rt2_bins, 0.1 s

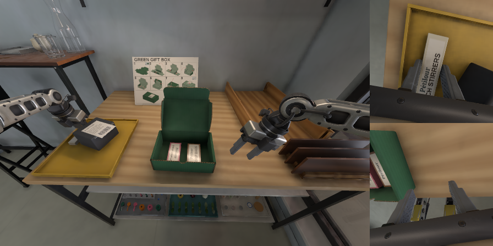R 388 -201 88, 2 34 -94, -6 -94 -34, 60. L 583 502 24, 24 -2 -97, -7 -100 0, 34. Base. Head 0 40. Camera 125 0 448, 76 0 -64, 0 -100 0

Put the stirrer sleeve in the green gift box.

0 128 128 128 128 128 128 115 128 128 128 128 128 128 188 128 128 128 128 128
